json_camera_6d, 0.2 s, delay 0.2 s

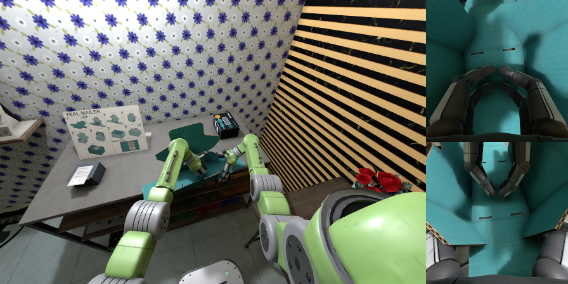R 18 157 845, -73 61 29, -30 -68 67, 126, tips 18 -83 140, 18 82 140, -18 82 142, -18 -80 142. L -56 168 825, 40 57 72, 27 68 -68, 6, tips 18 11 146, 18 -11 147, -18 -12 147, -18 12 147. Base. Camera 1524, 0 -71 -70
{"right": {"position": [0.018, 0.157, 0.845], "rotation": [-0.610, -0.400, -0.684, -0.302, -0.681, 0.667], "gripper": 0.126, "thumb": [0.018, -0.083, 0.140], "index": [0.018, 0.082, 0.140], "middle": [-0.018, 0.082, 0.142], "ring": [-0.018, -0.080, 0.142]}, "left": {"position": [-0.056, 0.168, 0.825], "rotation": [0.875, -0.470, -0.115, 0.273, 0.676, -0.684], "gripper": 0.006, "thumb": [0.018, 0.011, 0.146], "index": [0.018, -0.011, 0.147], "middle": [-0.018, -0.012, 0.147], "ring": [-0.018, 0.012, 0.147]}, "base": [0.000, 0.000, 0.000]}

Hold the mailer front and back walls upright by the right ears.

{"right": {"position": [0.023, 0.167, 0.839], "rotation": [-0.622, -0.420, -0.661, -0.279, -0.670, 0.688], "gripper": 0.126, "thumb": [0.018, -0.084, 0.140], "index": [0.018, 0.085, 0.139], "middle": [-0.018, 0.071, 0.147], "ring": [-0.018, -0.080, 0.142]}, "left": {"position": [-0.055, 0.177, 0.831], "rotation": [0.873, -0.474, -0.116, 0.272, 0.670, -0.690], "gripper": 0.007, "thumb": [0.018, 0.011, 0.147], "index": [0.018, -0.011, 0.147], "middle": [-0.018, -0.020, 0.150], "ring": [-0.018, 0.023, 0.150]}, "base": [0.000, 0.000, 0.000]}
